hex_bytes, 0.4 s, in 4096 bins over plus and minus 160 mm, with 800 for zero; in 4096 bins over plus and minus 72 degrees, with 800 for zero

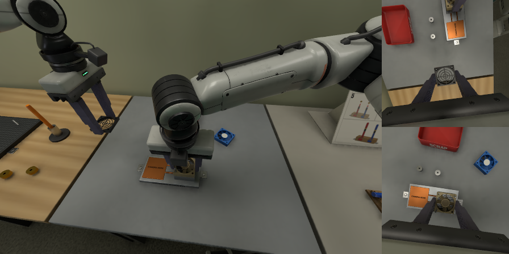R -17 376 211, 2 98 18, 99 0 -11, 59. L -258 297 309, 0 100 0, -12 0 -99, 59. Base. Head -4 46. Camera 429, 0 72 70, 100 0 0

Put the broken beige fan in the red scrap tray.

85180163D8008008009E58008008008008008009E7800800800800800
